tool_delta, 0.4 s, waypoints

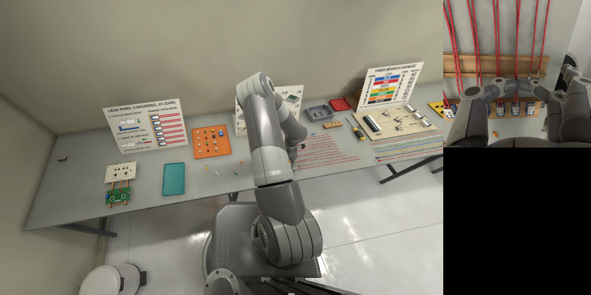R 357 954 481, 3 100 -8, 18 -8 -98, 0, tips 0 -9 158, 30 95 176, 0 8 161, -30 100 175. Base. Camera 986, 0 85 53, 100 0 0

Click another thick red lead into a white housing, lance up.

R497501501500500500500t500516488i500500500m500472479r500500500
